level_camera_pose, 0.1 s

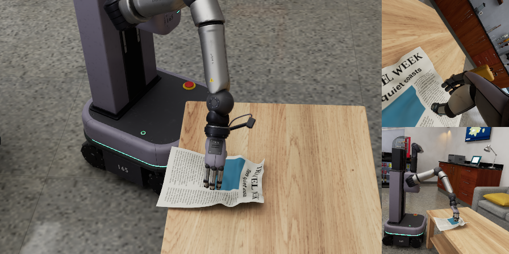R 13 1207 1139, -6 100 0, -15 -1 -99, 38, tips 12 15 104, 18 65 105, 4 66 105, -11 66 102. Camera 1699, -3 67 74, 100 5 0
R503802535494600500485499401038t500500500i500500500m500500500r500500500

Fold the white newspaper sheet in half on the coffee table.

R503806535494600499483498401040t500499500i501501500
